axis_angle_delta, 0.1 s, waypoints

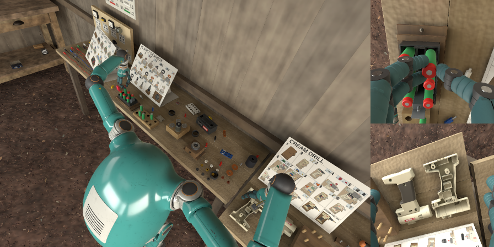R 257 -466 223, 0 0 -100, 27 96 0, 126, tips 0 -75 146, 12 74 147, -12 74 147. L 414 668 106, -1 -1 -100, 100 -1 -1, 8, tips 0 12 146, 12 -12 146, -12 -14 147. Base. Camera -263 -408 1075, 55 41 -73, 68 -72 11

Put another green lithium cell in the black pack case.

right position: 0.0 0.1 0.0; rotation: -0.83 0.17 0.53 0.3; thumb: 0.0 0.0 0.0
left position: 0.0 0.1 -0.5; gripper: 0.0; thumb: 0.0 -0.9 -0.4; index: 0.0 0.5 -0.1; middle: 0.0 0.8 -0.3
base: 0.0 0.0 0.0
